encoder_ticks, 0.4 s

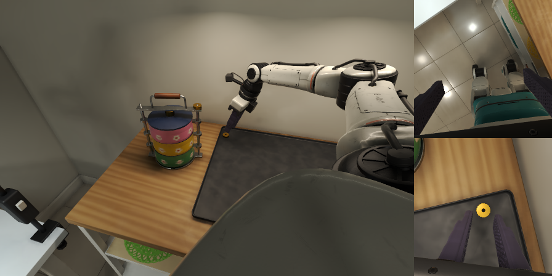R joints 67 84 -81 66 101 -60 -23, 450 -657 67, 32 1 -95, 2 -100 -1, 34. L joints 139 21 -89 87 -44 109 -105, 332 68 469, 0 0 -100, 0 -100 0, 128. Torso joints 391. Base. Head -53 39. Camera 122 -68 551, 47 -62 -63, -79 -61 0
2812,3007,1131,2800,3199,1368,1790,34,3626,2289,1039,3041,1552,3283,850,128,391,0,0,2048,1450,2494

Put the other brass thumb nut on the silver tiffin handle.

2807,3007,1130,2799,3203,1378,1773,34,3626,2289,1039,3041,1552,3284,850,128,391,0,0,2048,1450,2494
